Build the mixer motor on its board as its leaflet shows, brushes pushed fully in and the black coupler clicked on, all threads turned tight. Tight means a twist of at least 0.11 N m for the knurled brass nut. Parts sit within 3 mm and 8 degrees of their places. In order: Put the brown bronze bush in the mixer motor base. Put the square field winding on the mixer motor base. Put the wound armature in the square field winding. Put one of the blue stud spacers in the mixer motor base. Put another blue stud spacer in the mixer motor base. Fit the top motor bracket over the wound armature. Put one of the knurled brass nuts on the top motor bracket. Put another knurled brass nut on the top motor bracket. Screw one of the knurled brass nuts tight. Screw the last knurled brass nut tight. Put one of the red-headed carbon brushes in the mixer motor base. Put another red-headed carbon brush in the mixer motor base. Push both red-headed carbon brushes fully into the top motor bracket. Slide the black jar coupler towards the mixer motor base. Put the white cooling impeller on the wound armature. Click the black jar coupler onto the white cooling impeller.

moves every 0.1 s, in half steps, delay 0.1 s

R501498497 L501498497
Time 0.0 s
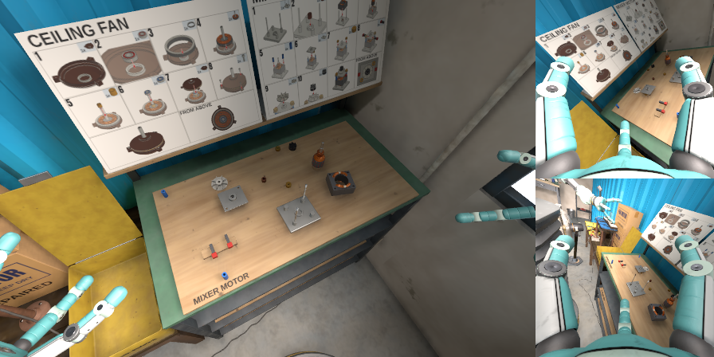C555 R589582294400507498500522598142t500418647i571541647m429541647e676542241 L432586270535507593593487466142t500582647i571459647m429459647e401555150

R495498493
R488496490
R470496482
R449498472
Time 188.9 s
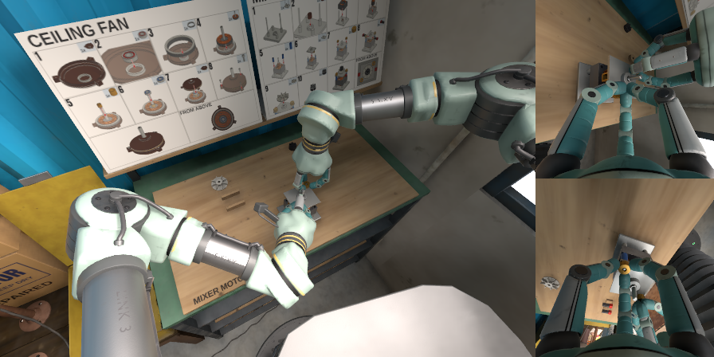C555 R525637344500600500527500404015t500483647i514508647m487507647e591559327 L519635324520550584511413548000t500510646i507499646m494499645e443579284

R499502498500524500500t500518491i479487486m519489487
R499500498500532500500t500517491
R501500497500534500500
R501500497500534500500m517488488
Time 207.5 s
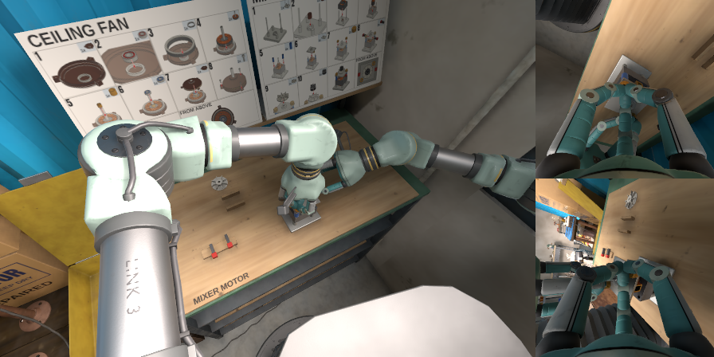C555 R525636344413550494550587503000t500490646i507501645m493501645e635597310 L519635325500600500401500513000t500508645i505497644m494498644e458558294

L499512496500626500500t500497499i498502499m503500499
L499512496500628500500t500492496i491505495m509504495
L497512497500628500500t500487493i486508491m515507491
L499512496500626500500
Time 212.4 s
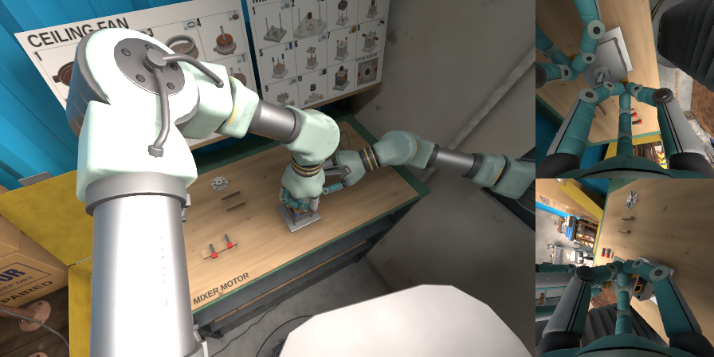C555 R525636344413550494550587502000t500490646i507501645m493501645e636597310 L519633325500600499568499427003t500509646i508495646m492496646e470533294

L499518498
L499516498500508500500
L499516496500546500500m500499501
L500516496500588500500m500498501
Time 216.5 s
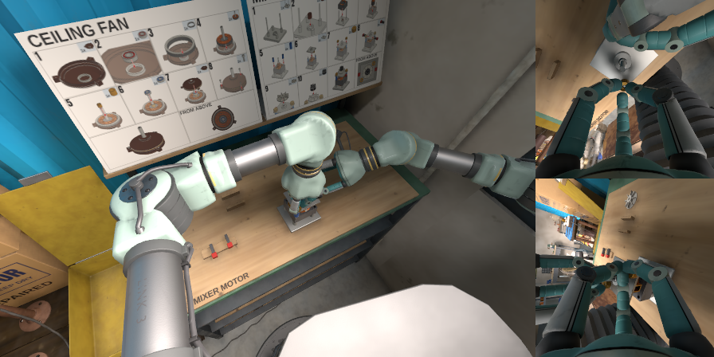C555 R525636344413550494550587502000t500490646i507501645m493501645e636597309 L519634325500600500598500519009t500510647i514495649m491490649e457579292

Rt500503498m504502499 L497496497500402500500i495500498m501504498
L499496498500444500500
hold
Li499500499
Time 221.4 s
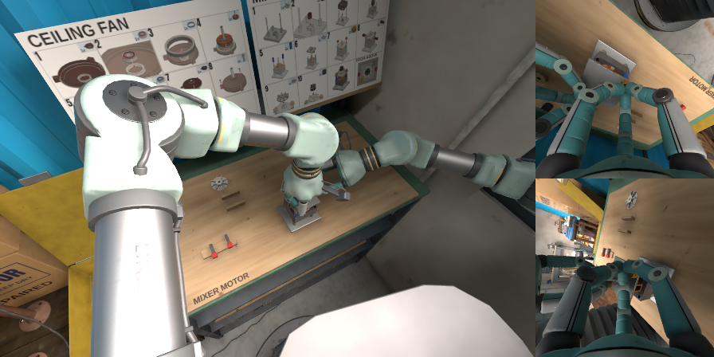C555 R526635344413550494549587502000t500490646i507501646m494502646e636596309 L519635325500600500489500401003t500510646i507496645m490496647e463545295

L496514495498626501500i504498503
Rm504500498 L493514494501626502500i505498504
L494514496501626502500m503500499
L494514496501626502500t500499500i506497504
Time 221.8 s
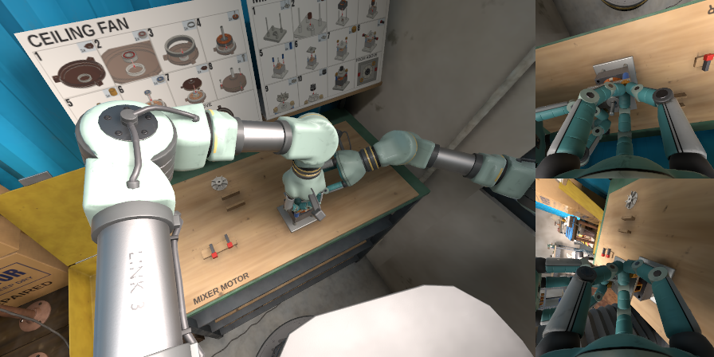C555 R526635344413550494549587502000t500490646i507501646m494502646e636596309 L519635325500600500421500439003t500510647i506496645m491495647e460552295

L494514496499626503500m503501499
L495514498499626503500
L495514498499626503500t500499500i507497504m503501499
L495514498500626500500i507497505
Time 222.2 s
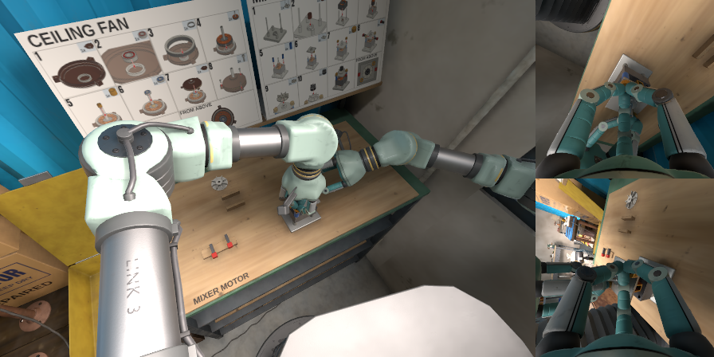C555 R526635344413550494550587502000t500490646i507501646m494502646e636596309 L519635325500600501401500514002t500510647i507496646m491494647e458559294

L495514498500626500500
L495514498500626500500i508496505m503502499
L495514498501626502500
L496514500501626502500
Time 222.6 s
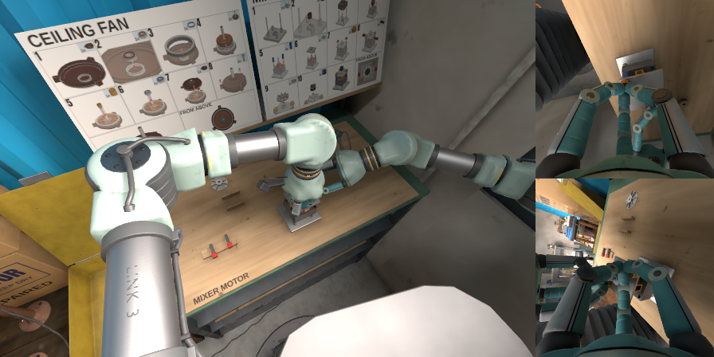C555 R526635344413550494550587502000t500490646i507501646m494502646e636596309 L519635325501600500441500581002t500510647i507496646m492494647e456565294

L496514500500626500500
L496514500500626500500i509496505
Rt500504499 L497514497500626500500t500500499m502503498
L497514497502626499500
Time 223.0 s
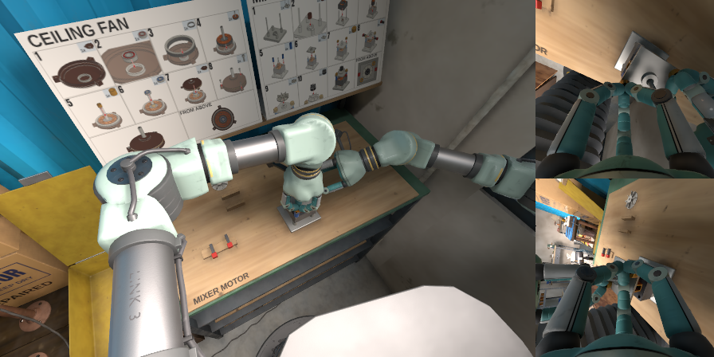C555 R526635344413550494550587502000t500490646i507501646m494502646e635596309 L519635325500600500517500598002t500509647i507495646m492494647e456571293

L497514499500626500500e503556490
Rt500504498 L497514499500626500500i510497505m503504498
L499514498500626500500t500500501
L499514498499608498500
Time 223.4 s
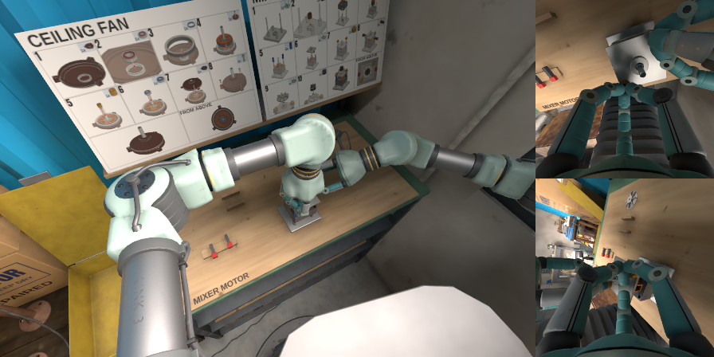C555 R525635344413550494550587502000t500491647i507501646m494502646e636597309 L518635325500600500583500556003t500509646i506495646m491494647e457578292

L499514496497568499500i511496505
Li512496505
Lm504504497
Lt500500499
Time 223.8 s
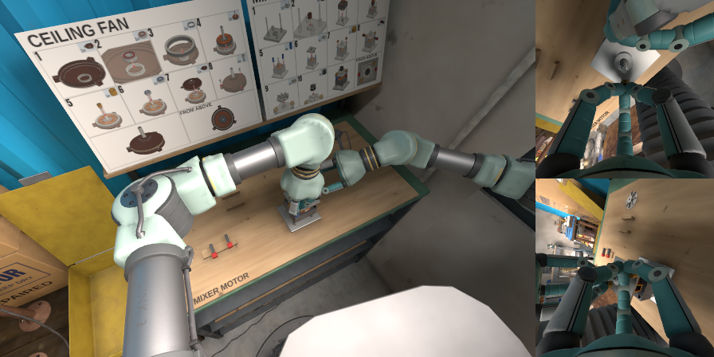C555 R525635344413550494550587502000t500491647i507502646m494502646e636597310 L518635325500600500599500511002t500509647i507496646m491495647e457581291

L499512498500502500500i513496506
L499502498
L499488498500500500500
L499486498499466498500
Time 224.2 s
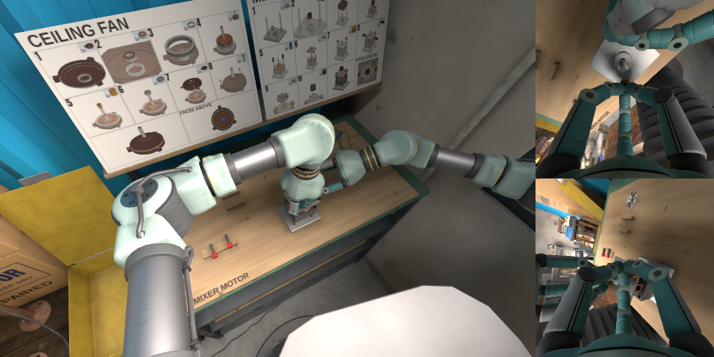C555 R525635344413550494550587502000t500491647i507502646m494502646e636597310 L518635325500600500599500510002t500510646i508495647m493496646e457581291

L499488498499424498500i506497502m500500501
L499494496500394500500i494502497m499498501
L499494496500384500500i491503496m499498501
L499496496500380500500i492503496
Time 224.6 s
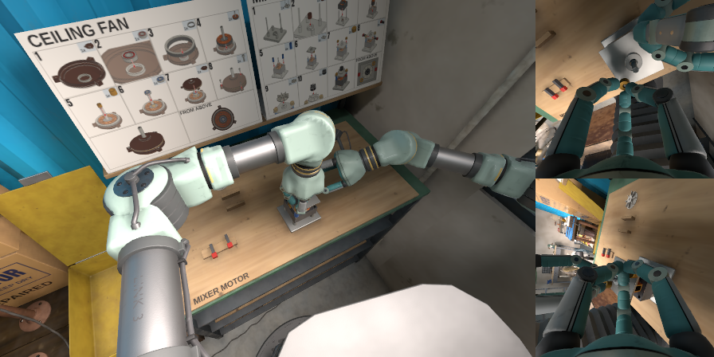C555 R525635344413550494550587502000t500491647i507502646m493502646e636597309 L519634325500600500583500555007t500510646i514493649m493496646e456576292

L497498499500380500500m499500500
L499498498500380500500m499500500e501476504
L499498498500380500500i499500500
L499498496500380500500
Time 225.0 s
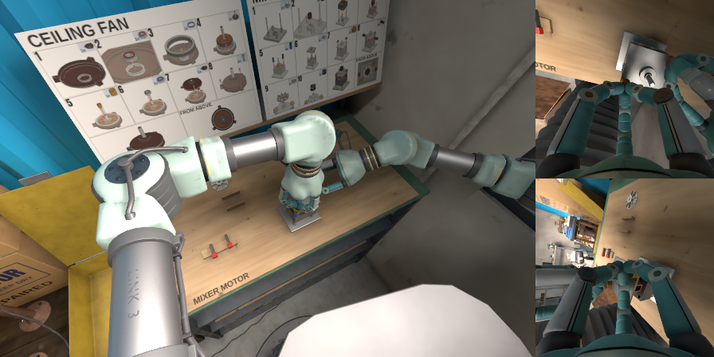C555 R525635344413550494550587502000t500491647i507502646m493502646e636596309 L519633325500600500520500598003t500510646i509495646m492496646e456570293

L499498498500380500500
L499498498500382500500
Rt500503498 L499496498500380500500
L497496497500380500500
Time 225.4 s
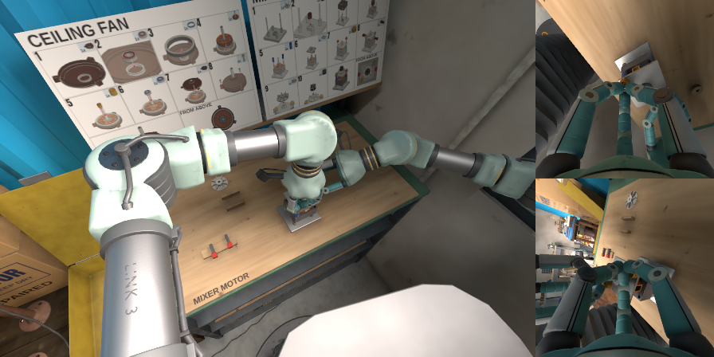C555 R525635344413550494550587502000t500491647i507501646m493502646e636596309 L519634325500600500446500584003t500510646i508495647m492495646e456564294

Ri496501498 L499498496500380500500
L499498498500382500500
L499498498500380500500
L499498498500380500500
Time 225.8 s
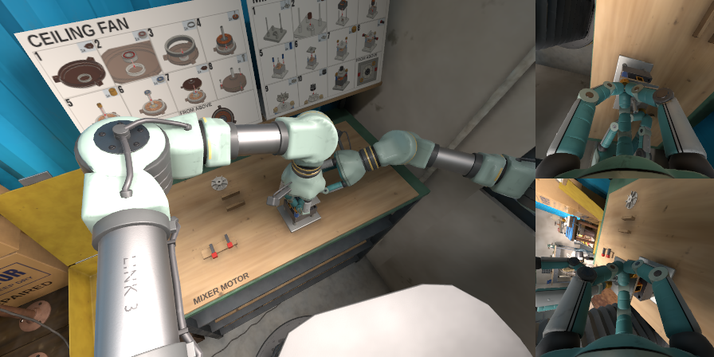C555 R525635344413550494550587502000t500490646i507502646m494502646e636596309 L519634325500600500402500522003t500510646i508495647m492495646e458557294

L499498496500380500500
L499496496500380500500
L499496498500380500500
L499496498500382500500
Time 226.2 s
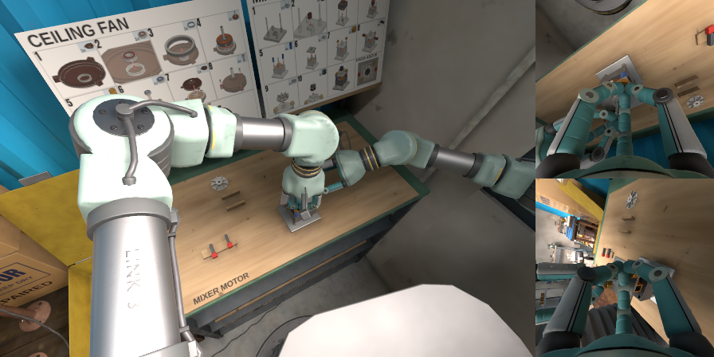C555 R525635344413550494549587502000t500490646i507502646m494502646e636596309 L518633325499600500415499447003t500510646i508495647m492495646e460549295

L497498499500382500500
L497498497500380500500
L499498498500380500500
L499498498500380500500
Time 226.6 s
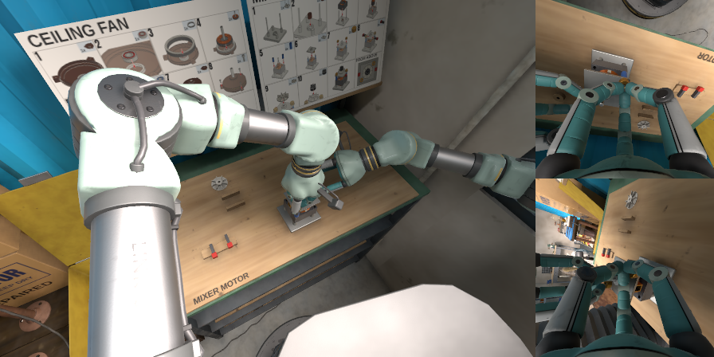C555 R525635344413550494549587502000t500490646i507502646m494502646e636596309 L518633325500600499477499403003t500510646i508495647m492495646e464542295

L499498498500380500500
L499498496500380500500
Rt500504499 L497496499502384499500e515482499
Ri496500499 L499504496500416500500
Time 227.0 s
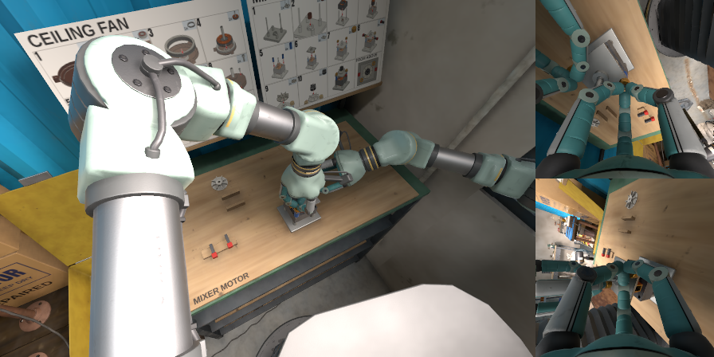C555 R525635344413550494549587502000t500490646i507502646m494502646e636596309 L519634325500600499552499414003t500510646i508495647m492495646e469535295

L497514497500458500500
L499518496
Ri496500498 L499516498500502500500
L499514496500536500500
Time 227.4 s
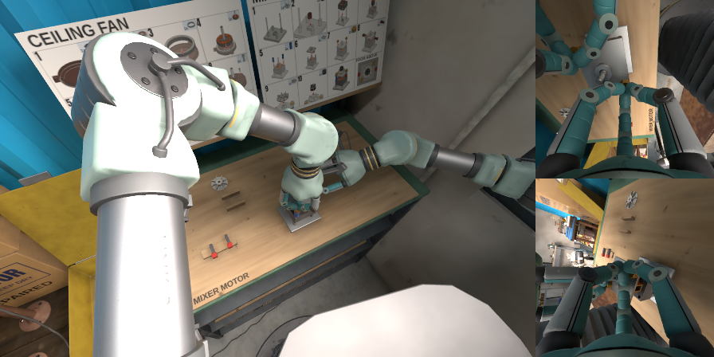C555 R525635344413550494549587502000t500491647i507502646m494502646e636596309 L518635325500600500573500432003t500510646i507496646m491496646e470535295

L500514496500578500500i501499501
L498514494500610500500
L498512494498622501500i503499502m502499500
L498512494498624501500
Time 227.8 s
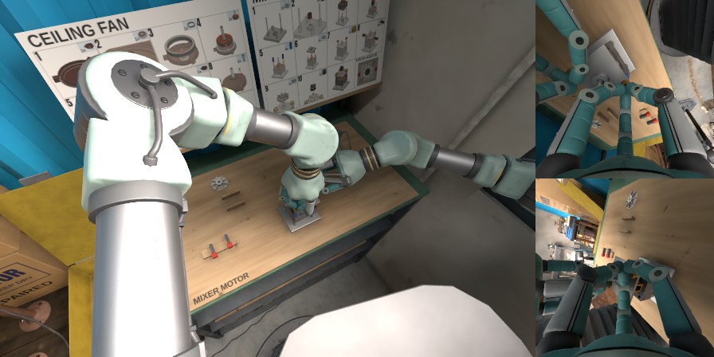C555 R525635344413550494549587502000t500491647i507502646m494502646e636597310 L519635325500600501533501406003t500510646i506496645m490496647e467539295

L496512495498624501500t500500501i503499503m503499500
L496512495498624501500i504498503
L496512495498624501500
L496514495498624501500i504498503
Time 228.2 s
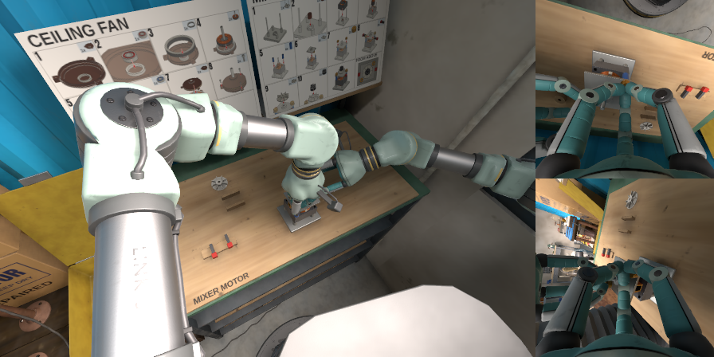C555 R525635344413550494549587502000t500491647i507502646m494502646e636597310 L519635325500600500456500410002t500509647i507496645m491495647e462546295

L496514495500624500500i505498503
L496514495501624502500
L496514495501624502500i505498504m503499500
L496514495499624503500i506498504m503499499
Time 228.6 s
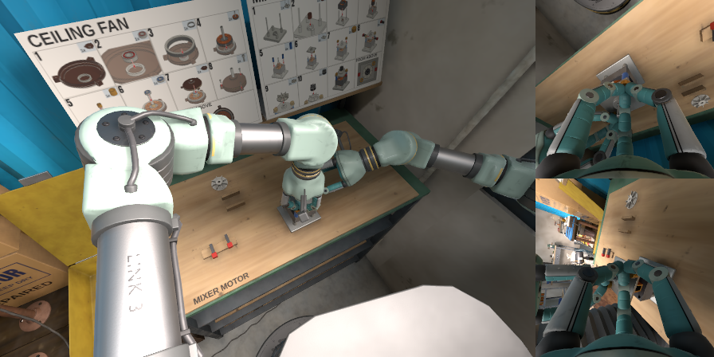C555 R525635344413550494549587502000t500491647i507502646m494502646e636597309 L519635325500600501405500468002t500509647i507496645m491495647e459553295

L495514498498624501500
L495514498498624501500m503499499
L495514498500622500500i507497504m503499499
L495514498501622502500
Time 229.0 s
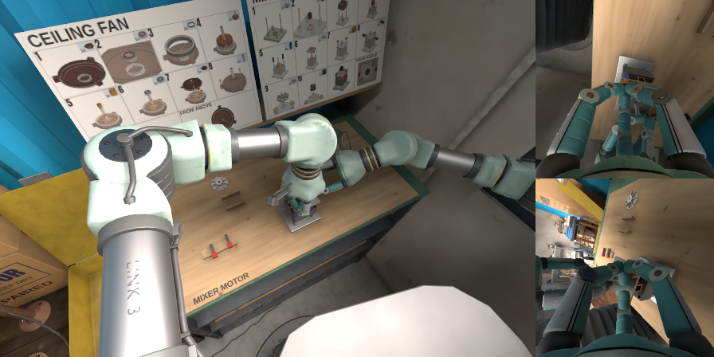C555 R525635344413550494549587502000t500491647i507502646m494502646e636597310 L519635325500600500410500544002t500509647i507496646m492495647e457560294

L495514498501624502500
L495514498501624502500i507497505m502501499
L495514498500624500500i508497505m501501500
L495514498500624500500m500501500
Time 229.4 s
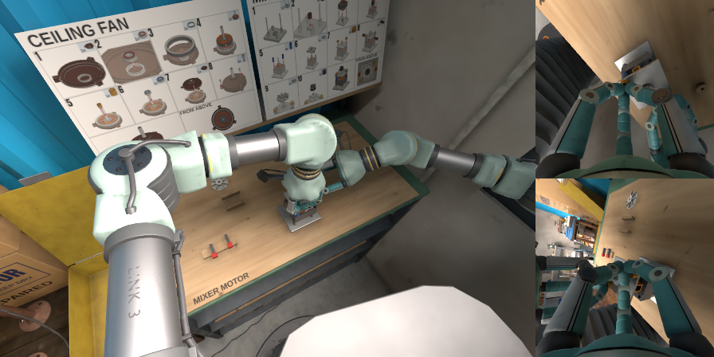C555 R525635344413550494549587502000t500491647i507502646m494502646e636597310 L519635325500600500467500595002t500509647i507496646m492494647e457566294

L496514500500624500500t500500499
L497514499500624500500m500501499
L497514499500624500500i511499505
L497514499500624500500
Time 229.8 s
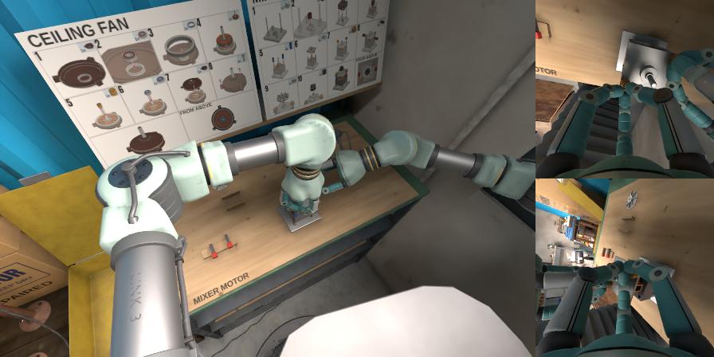C555 R525635344413550494550587502000t500491647i507502646m494502646e636597310 L519635325500600500544500590004t500510646i505492646m491495647e456572293

L498514501500624500500e502556489
L498514501499624498500i513501505
L498514501499620498500t500500501i514501506
L497514499500588500500i515502506
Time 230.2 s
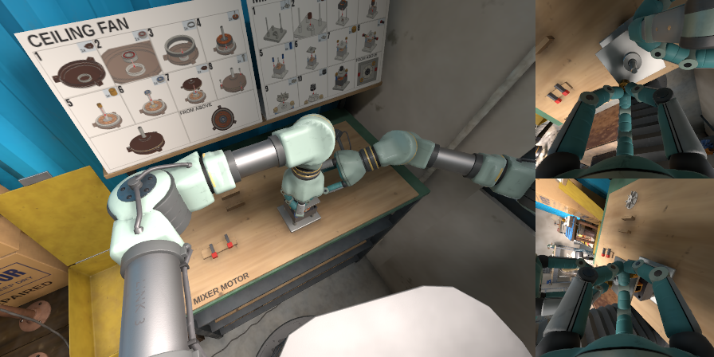C555 R525635344413550494550587502000t500491647i507502646m494502646e636597309 L519635325500600500595500532004t500510646i503491645m490495647e457579292

L497512499500546500500i517502506
L499512498i518502506
Li519503507
Li520503507
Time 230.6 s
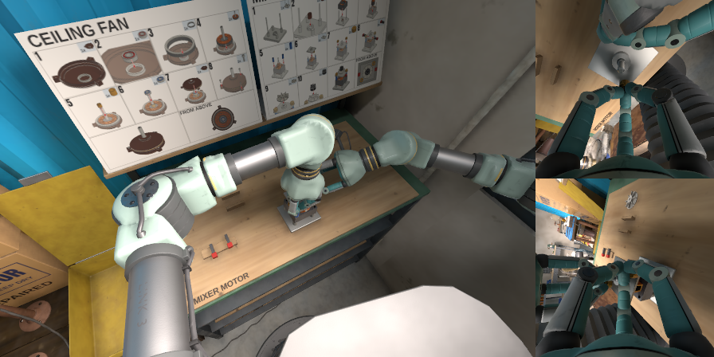C555 R525635344413550494550587502000t500491647i507502646m494502646e636597309 L518635325500600500600500504003t500509647i503492645m490496647e457581291

L499508498t500505500i525501506m498497500
L499496498t500506500i526501506
L500488500500484500500t500506500i528501506
L499486503502442499500t500502500i525501505
L500490500502402499500t500499500i496499499
